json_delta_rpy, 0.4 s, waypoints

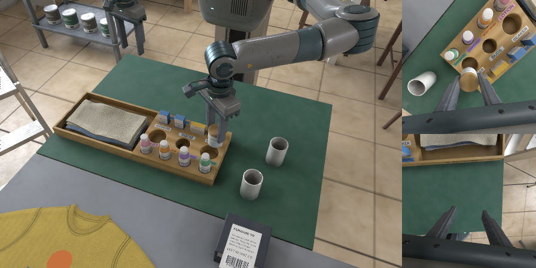R 428 -262 928, 0 0 -100, -18 -98 0, 66. L 660 152 888, -1 0 -100, -57 -82 0, 44. Camera 1239 329 1579, -61 -24 -76, -38 92 2

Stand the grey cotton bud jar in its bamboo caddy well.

{"right": {"position": {"x": 0.0, "y": -0.4, "z": -0.2}}, "left": {"position": {"x": 10.6, "y": -95.9, "z": -8.7}, "rotation": {"roll": -0.2, "pitch": -0.1, "yaw": 0.0}, "grip": 0.32}}
